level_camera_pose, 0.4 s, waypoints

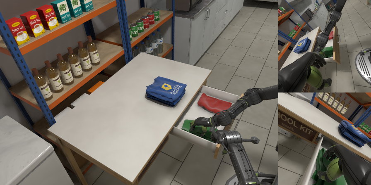R 260 1107 889, -21 98 0, -76 -17 63, 46, tips 15 16 124, 21 78 125, 4 77 125, -12 78 121, -27 80 109. L 322 927 644, -1 100 0, -8 0 -100, 49, tips 15 -15 124, 21 -79 125, 4 -79 125, -13 -79 122, -27 -81 109. Base. Camera 1872, -6 64 77, 100 10 0
R565777472479598500424483563046t500500500i500500500m500500500r500500500l500500500 L581732411499600500492500400049t500500500i500500500m500500500r500500500l500500500 B500500500

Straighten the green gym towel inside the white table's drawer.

R565780472479598501424483563046 L581732411499600500492500400048t500499501l500501500
